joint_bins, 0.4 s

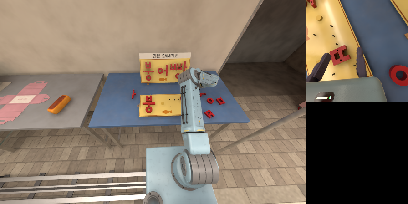R joints 2 71 -53 79 -43 -128 -100, 641 -152 889, 21 74 -63, 96 -28 0, 65. Torso joints 533. Camera 15 180 1514, 62 -3 -78, -6 -100 0

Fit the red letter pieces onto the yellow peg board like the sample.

142 134 125 108 137 164 154 231 128
